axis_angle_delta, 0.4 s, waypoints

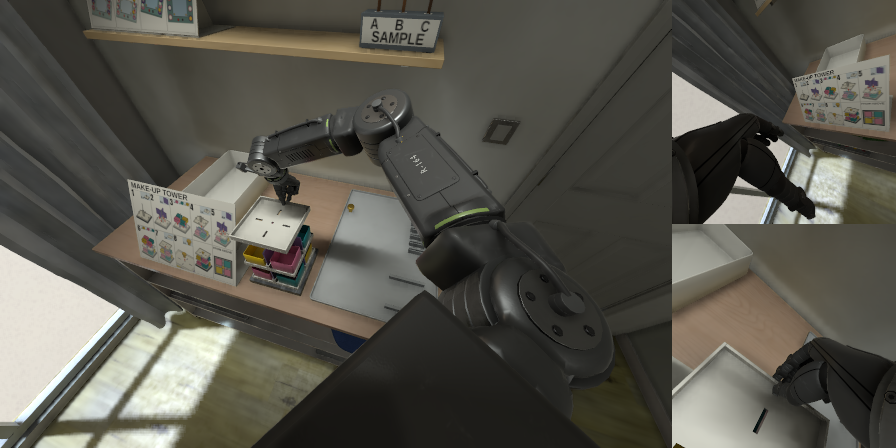R 624 -238 256, -13 20 -97, 52 -82 -24, 0, tips 12 34 104, 20 44 105, 5 45 105, -9 36 47, -18 35 43. L 504 264 465, 0 0 -100, -100 0 0, 81, tips 13 10 103, 18 -89 104, 3 -90 105, -11 -90 102, -24 -88 86. Base. Head -38 49. Camera 117 -47 743, 52 -40 -76, -61 -79 0

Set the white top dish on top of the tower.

right position: 0.0 0.0 -0.3; rotation: 0.56 -0.36 0.75 0.7; thumb: 0.8 4.2 -3.2; index: -0.6 -2.2 -1.3; middle: -0.2 -2.1 -1.5; ring: 0.0 -0.1 0.0; little: 0.0 0.0 0.0
left position: 0.0 0.0 0.0
base: 0.0 0.0 0.0
head: 0.1 0.0
